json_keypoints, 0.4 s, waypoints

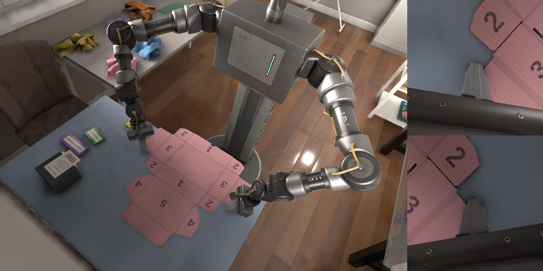R 540 -229 15, 21 38 -90, 88 -47 1, 0. L 520 236 15, 24 -36 -90, -84 -54 -1, 0. Base. Camera 961 304 1016, -53 -30 -79, -60 79 10
{"right": {"points": [514.0, -274.6, 123.1, 530.7, -224.2, 15.1, 548.4, -233.6, 15.3]}, "left": {"points": [491.1, 278.9, 123.3, 511.6, 230.3, 15.0, 528.4, 241.1, 15.2]}, "base": [0.0, 0.0, 0.000]}

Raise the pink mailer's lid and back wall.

{"right": {"points": [480.4, -263.3, 128.8, 507.8, -190.8, 36.6, 523.2, -203.1, 33.7]}, "left": {"points": [527.7, 297.0, 128.4, 553.5, 224.5, 35.8, 570.5, 235.1, 34.4]}}
